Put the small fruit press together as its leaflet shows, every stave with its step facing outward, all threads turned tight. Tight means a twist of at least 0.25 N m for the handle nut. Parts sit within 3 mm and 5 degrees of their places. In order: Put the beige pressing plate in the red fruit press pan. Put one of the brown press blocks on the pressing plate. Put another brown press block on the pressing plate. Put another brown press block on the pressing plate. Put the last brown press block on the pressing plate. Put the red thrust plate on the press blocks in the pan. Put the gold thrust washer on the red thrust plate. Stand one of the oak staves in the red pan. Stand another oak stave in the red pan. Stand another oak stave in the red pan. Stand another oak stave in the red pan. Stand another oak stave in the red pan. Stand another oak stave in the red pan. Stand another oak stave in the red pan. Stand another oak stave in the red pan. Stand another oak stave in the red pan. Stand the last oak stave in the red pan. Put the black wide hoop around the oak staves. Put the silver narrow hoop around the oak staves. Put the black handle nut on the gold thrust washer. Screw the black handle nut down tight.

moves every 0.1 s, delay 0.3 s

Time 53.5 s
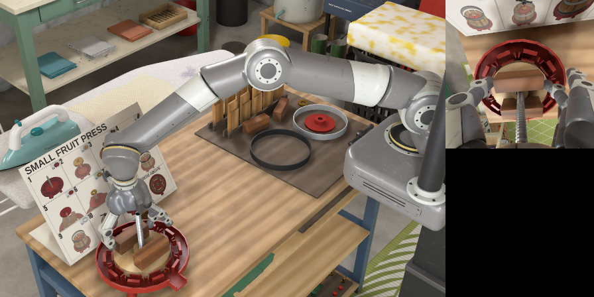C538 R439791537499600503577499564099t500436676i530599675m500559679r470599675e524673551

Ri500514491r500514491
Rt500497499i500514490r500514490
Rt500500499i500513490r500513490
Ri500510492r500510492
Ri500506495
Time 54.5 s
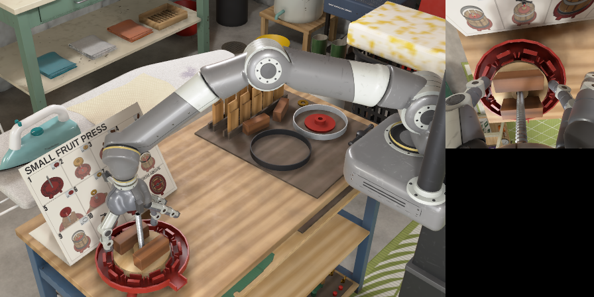C538 R439791537499600503577499564121t500426676i530624658m500571679r470624658e524673551

R504474505500503500500t500504500i500502498m500496499
R509480512499506500500
R514489523499509499500t500501500m500499500
R521495533499514499500t500505501i500501499m500495501r500498502
R526498542498518499500t500502500i500502498m500499500r500501500
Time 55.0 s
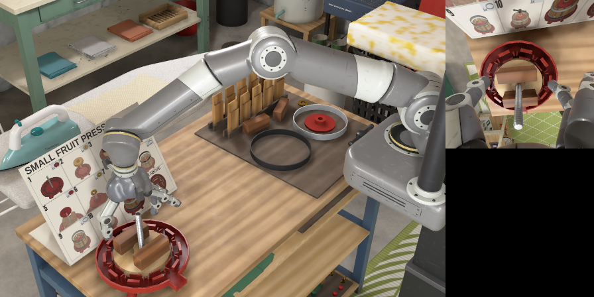C538 R440780538498600503579500561117t500428676i530623659m500569678r470624657e526666551

R530498547498520499500t500502500i500502498m500494500r500499501
R533499551498521498500i500503497m500501500r500500499e517478529
R533499551498522498500i500504496m500502500r500501499e517480529
R533499551498522499500r500505496e518481526
R533499550498521499500r500505496e519482525
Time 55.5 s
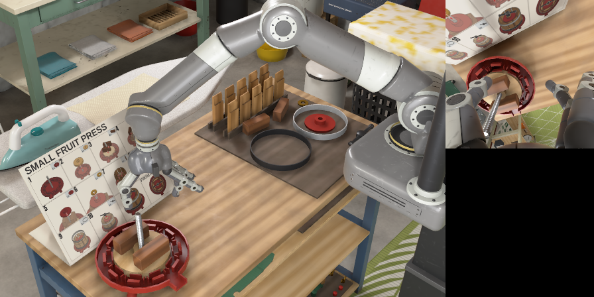C538 R454778560500600500594500534109t500431676i530621660m500564678r470623659e533652562

R533499550498521499500i500503497r500502498e518484522
R533499551498522500500e515484510
R533499551498522500500e513486506
R533498550498521500500r500502498e512489507
R533498551498521500500i500503497r500503497
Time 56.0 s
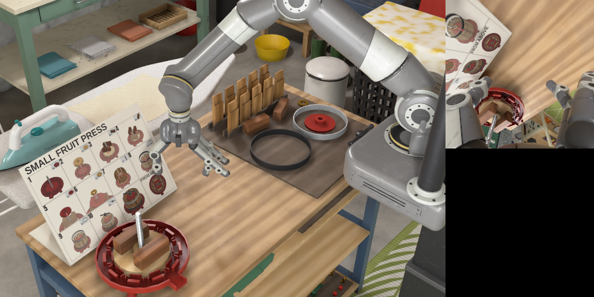C538 R473777588500600496600500492112t500431676i530621660m500566678r470624658e543642576

R533499552499522500500e512494514
R533499552499522500500e510495513
R533499550498521500500i500503497
R533499550498521501500
R534500551499522501500i500503497e510500516
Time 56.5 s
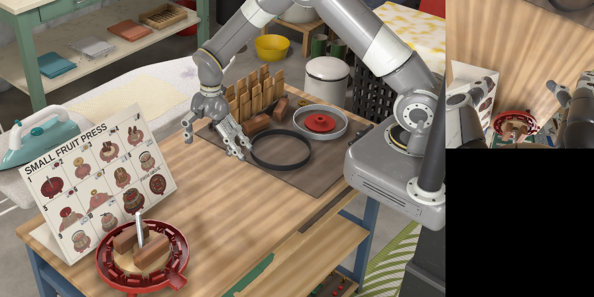C538 R491775616496600493587500451112t500431676i530620661m500566678r470622659e551636582

R534499551499522501500i500503497e508501514
R532499549499521501500i500503497e511502518
R533499550499521501500i500503497
R534499551499522502500i500504496e507506517
R533499551500522502500
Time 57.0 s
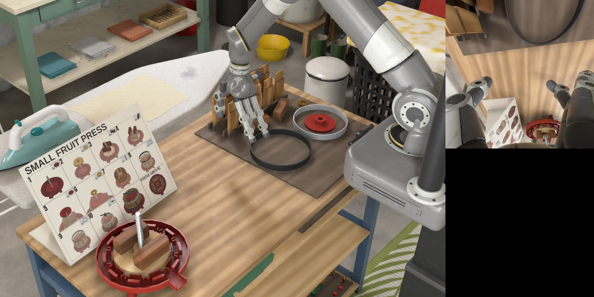C538 R508774641492599493563499422112t500431676i530617663m500566678r470622659e557636591

R532499549500521502500i500506495
R533499550500521502500e503512517
R534499551500522502500
R533500549501522502500i500505496e501516517
R533500550501522502500i500505496e501518518
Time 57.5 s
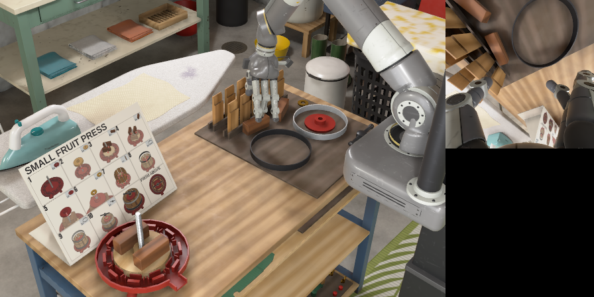C538 R527773668486599495526499403112t500431676i530616665m500566678r470622659e562639602

R532505548501521502500i500505496e500524520
R530513546501519501500i500504496e499529521
R524525538501516501500i500503497e496535520
R518536528501512501500e495538518
R512542517502508501500
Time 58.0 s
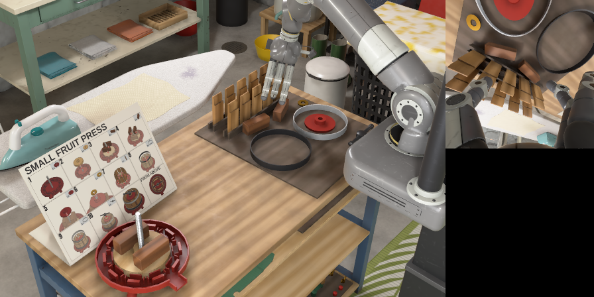C538 R547774699482598503480499402112t500431676i530622659m500567678r470622659e562650613

R506539508
R502531502501501500500
R500521500
R499512499501500500500
R499505499
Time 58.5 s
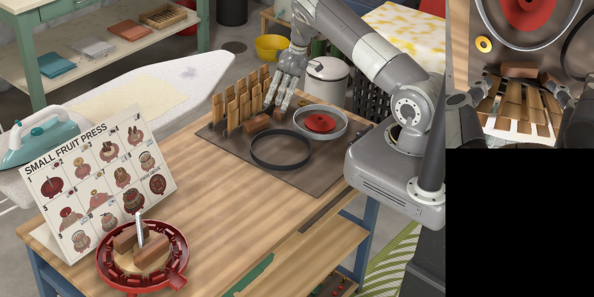C538 R555792710481598506464499407112t500431676i530624657m500567678r470622659e562669623

hold
hold
R500505499
R501509499
R501515499
